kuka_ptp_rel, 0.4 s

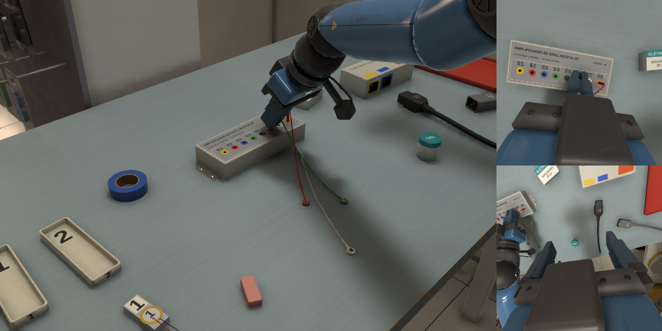R joints -10 29 84 0 -113 10, 587 -124 284, 0 0 -100, 0 -100 0, 94. L joints -14 18 54 -16 -43 30, 626 128 61, 53 7 -84, 12 -99 0, 4. Torso joints 831. Camera 21 612 486, 67 -48 -56, -58 -81 0

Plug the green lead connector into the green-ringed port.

R: PTP_REL {A1 0.02, A2 0.16, A3 -0.34, A4 0.00, A5 0.10, A6 -0.02}
L: PTP_REL {A1 0.44, A2 -1.81, A3 7.23, A4 1.77, A5 -5.18, A6 -2.64}
L: GRIP(0.0)
